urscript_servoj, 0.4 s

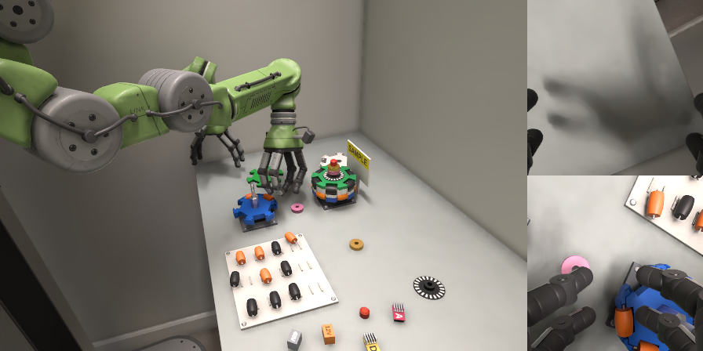R joints -33 37 34 15 115 140 -47, 514 26 67, -22 -35 -91, -87 -35 34, 33, tips 18 -25 147, 18 24 146, -18 24 146, -18 -25 147. L joints 17 -29 63 74 126 140 74, 412 298 46, 0 -1 -100, -81 58 0, 123, tips 18 70 147, 18 -69 147, -18 -69 147, -18 69 147. Torso joints 714. Base. Camera 285 -613 513, 24 83 -51, 94 -33 -10
servoj([-0.5681, 0.6531, 0.5997, 0.2699, 2.0076, 2.4460, -0.8272]) # right
rq_move(188) # right
set_thumb([0.018, -0.025, 0.147]) # right
set_index([0.018, 0.024, 0.146]) # right
set_middle([-0.018, 0.024, 0.146]) # right
set_ring([-0.018, -0.025, 0.147]) # right
servoj([0.2945, -0.5016, 1.1040, 1.2966, 2.2074, 2.4414, 1.2905]) # left
rq_move(7) # left
set_thumb([0.018, 0.070, 0.147]) # left
set_index([0.018, -0.069, 0.147]) # left
set_middle([-0.018, -0.069, 0.147]) # left
set_ring([-0.018, 0.069, 0.147]) # left
set_torso([0.714])
set_base([0.000, 0.000, 0.0000])

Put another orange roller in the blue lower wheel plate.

servoj([-0.4198, 0.0598, 1.0900, 0.5878, 1.9695, 2.4346, -0.8395]) # right
set_thumb([0.018, -0.024, 0.146]) # right
set_index([0.018, 0.025, 0.146]) # right
set_ring([-0.018, -0.025, 0.146]) # right
servoj([0.2965, -0.5015, 1.1033, 1.2970, 2.2083, 2.4404, 1.2889]) # left
rq_move(8) # left
set_thumb([0.018, 0.069, 0.147]) # left
set_ring([-0.018, 0.070, 0.147]) # left
set_base([0.000, 0.000, 0.0003])
